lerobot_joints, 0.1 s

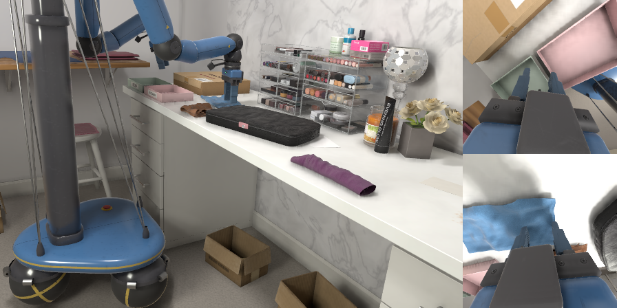R joints -13 19 79 0 -98 20, 540 -109 790, 0 0 -100, -12 -99 0, 48. L joints 12 -9 129 3 -105 -56, 406 273 881, 26 0 -97, -68 -71 -18, 40. Torso joints 672. Base. Camera -353 -1533 1126, 51 80 -32, 85 -52 6
{"right_j1.pos": -13.0, "right_j2.pos": 18.8, "right_j3.pos": 79.3, "right_j4.pos": 0.1, "right_j5.pos": -98.0, "right_j6.pos": 20.1, "right_grip.pos": 51, "left_j1.pos": 12.0, "left_j2.pos": -9.0, "left_j3.pos": 128.5, "left_j4.pos": 3.1, "left_j5.pos": -104.8, "left_j6.pos": -55.8, "left_grip.pos": 43, "t1.pos": 671.9, "forward.pos": 0.0, "left.pos": 0.0, "turn_left.pos": 0.0}

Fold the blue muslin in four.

{"right_j1.pos": -12.9, "right_j2.pos": 18.9, "right_j3.pos": 77.3, "right_j4.pos": 0.1, "right_j5.pos": -96.0, "right_j6.pos": 20.1, "right_grip.pos": 51, "left_j1.pos": 12.0, "left_j2.pos": -9.0, "left_j3.pos": 128.5, "left_j4.pos": 3.1, "left_j5.pos": -104.8, "left_j6.pos": -55.8, "left_grip.pos": 43, "t1.pos": 671.9, "forward.pos": 0.0, "left.pos": 0.0, "turn_left.pos": 0.0}
